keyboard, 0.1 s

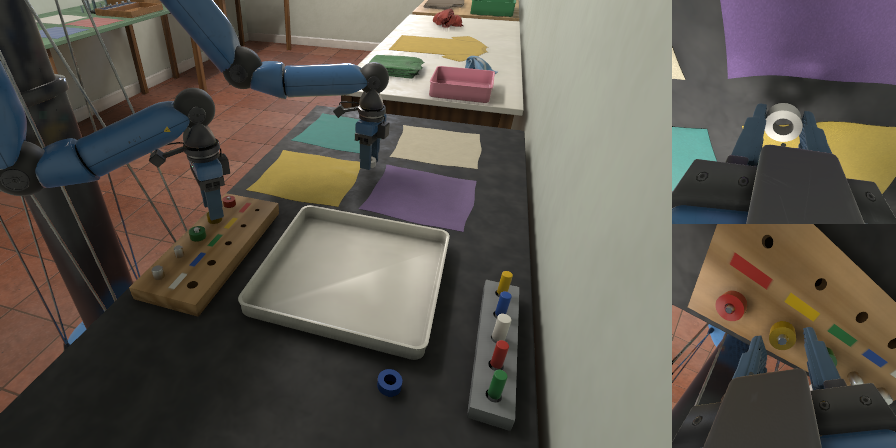R -266 528 811, 0 100 1, 46 1 -89, 44. L 93 555 1086, 0 100 0, -47 0 -88, 39. Base. Camera 594, 0 58 82, 100 0 0

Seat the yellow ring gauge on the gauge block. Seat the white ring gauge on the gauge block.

R> d4 r6 s12 L> a7 r12 s4 x4
